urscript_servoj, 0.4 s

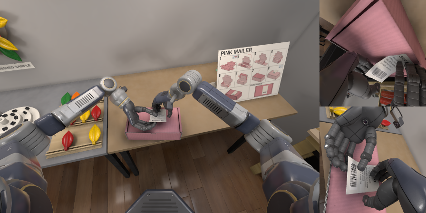R joints 26 57 -72 87 62 -74 -7, 487 -14 894, -10 -8 -99, 51 85 -12, 49, tips 15 14 124, 22 80 126, 4 78 125, -12 80 122, -28 82 109. L joints 40 62 -86 74 116 -85 129, 435 26 921, -13 -99 -9, 52 -15 84, 21, tips 15 -29 124, 21 -66 125, 4 -65 125, -13 -66 122, -28 -67 109. Torso joints 579. Base. Head 0 52. Camera 106 0 1433, 61 0 -79, 0 -100 0
servoj([0.4616, 0.9957, -1.2549, 1.5224, 1.0748, -1.2936, -0.1283]) # right
rq_move(124) # right
set_thumb([0.015, 0.014, 0.124]) # right
set_index([0.022, 0.080, 0.126]) # right
set_middle([0.004, 0.078, 0.125]) # right
set_ring([-0.012, 0.080, 0.122]) # right
set_little([-0.028, 0.082, 0.109]) # right
servoj([0.6977, 1.0777, -1.4973, 1.2883, 2.0309, -1.4920, 2.2564]) # left
rq_move(198) # left
set_thumb([0.015, -0.029, 0.124]) # left
set_index([0.021, -0.066, 0.125]) # left
set_middle([0.004, -0.065, 0.125]) # left
set_ring([-0.013, -0.066, 0.122]) # left
set_little([-0.028, -0.067, 0.109]) # left
set_torso([0.579])
set_base([0.000, 0.000, 0.0000])
set_head([0.0010, 0.9091])

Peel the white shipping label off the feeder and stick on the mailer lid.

servoj([0.4537, 0.9948, -1.2608, 1.5017, 1.0763, -1.2976, -0.1324]) # right
rq_move(104) # right
set_index([0.022, 0.083, 0.126]) # right
set_middle([0.003, 0.089, 0.128]) # right
set_ring([-0.012, 0.079, 0.122]) # right
servoj([0.7715, 1.0497, -1.5259, 1.4076, 2.0020, -1.4712, 2.3058]) # left
set_index([0.021, -0.065, 0.125]) # left
set_middle([0.004, -0.064, 0.125]) # left
set_base([0.000, 0.000, 0.0001])
